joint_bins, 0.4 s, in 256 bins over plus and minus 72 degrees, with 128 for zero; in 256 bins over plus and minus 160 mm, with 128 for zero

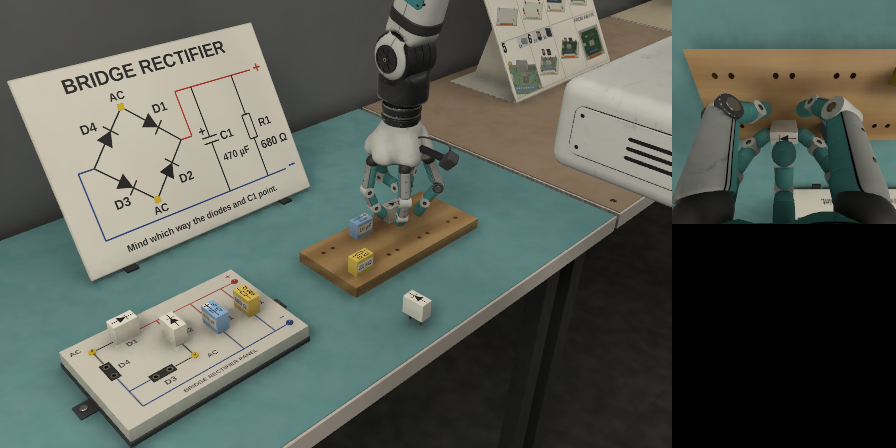R joints 1 60 103 1 17 -39, 544 -11 46, 1 0 -100, 80 60 1, 38, tips 0 -37 146, 35 -11 147, 15 19 148, 12 -17 93, -23 -8 148. Torso joints 863. Camera -124 735 632, 62 -58 -53, -67 -74 1

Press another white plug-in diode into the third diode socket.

128 126 129 128 129 128 38 128 128 128 128 128 128 123 126 126 128 128 128 132 132 125 128
